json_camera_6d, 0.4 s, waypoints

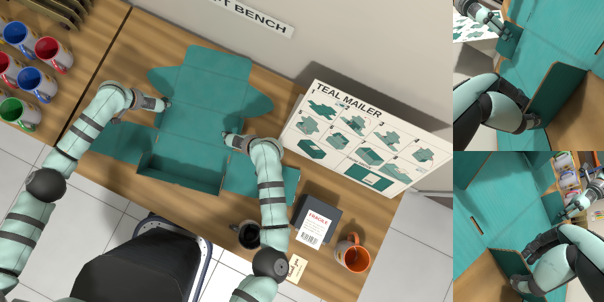R 30 -43 1055, 9 -22 97, -97 -24 4, 26, tips 13 20 104, 18 58 105, 4 59 105. L -213 -155 1069, 9 -23 97, -97 -24 3, 0, tips 12 -34 104, 17 -44 105, 4 -44 104. Base. Camera 1090, -1 -11 -99
{"right": {"position": [0.030, -0.043, 1.055], "rotation": [-0.226, 0.945, 0.236, -0.970, -0.242, 0.039], "gripper": 0.026, "thumb": [0.013, 0.020, 0.104], "index": [0.018, 0.058, 0.105], "middle": [0.004, 0.059, 0.105]}, "left": {"position": [-0.213, -0.155, 1.069], "rotation": [-0.224, 0.944, 0.241, -0.971, -0.238, 0.033], "gripper": 0.000, "thumb": [0.012, -0.034, 0.104], "index": [0.017, -0.044, 0.105], "middle": [0.004, -0.044, 0.104]}, "base": [0.000, 0.000, 0.000]}

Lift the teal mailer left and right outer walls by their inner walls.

{"right": {"position": [0.031, -0.047, 1.054], "rotation": [-0.229, 0.946, 0.230, -0.969, -0.244, 0.039], "gripper": 0.013, "thumb": [0.013, 0.026, 0.104], "index": [0.018, 0.050, 0.105], "middle": [0.004, 0.050, 0.105]}, "left": {"position": [-0.215, -0.155, 1.076], "rotation": [-0.220, 0.944, 0.246, -0.972, -0.235, 0.031], "gripper": 0.000, "thumb": [0.016, -0.057, 0.093], "index": [0.016, -0.027, 0.097], "middle": [0.004, -0.038, 0.101]}, "base": [0.000, 0.000, 0.000]}
